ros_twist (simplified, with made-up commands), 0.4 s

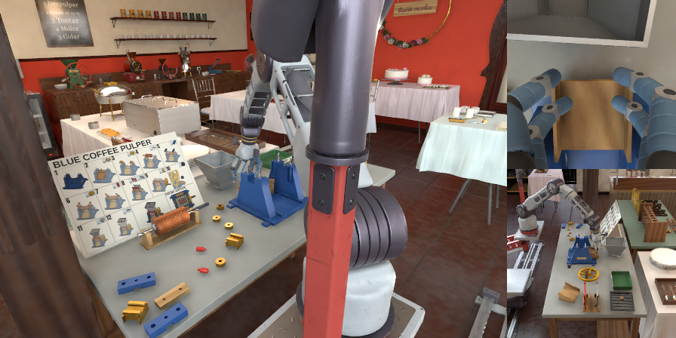R 914 -327 74, 17 1 -99, 1 -100 -1, 56, tips 18 -41 147, 18 32 147, -18 32 147, -18 -32 147. Base. Camera 106 401 550, 67 -64 -38, -70 -71 -3

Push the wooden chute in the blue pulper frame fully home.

twist: {linear: {x: -0.033, y: 0.000, z: -0.058}, angular: {x: 0.00, y: 0.00, z: 0.00}}
gripper: {position: 0.039}
thumb: {thumb_x: 0.000, thumb_y: 0.017, thumb_z: -0.002}
index: {index_x: 0.000, index_y: -0.019, index_z: -0.005}
middle: {middle_x: 0.000, middle_y: -0.020, middle_z: -0.005}
ring: {ring_x: 0.000, ring_y: 0.019, ring_z: -0.005}
cmd_vel: {linear: {x: 0.000, y: 0.000}, angular: {z: 0.000}}
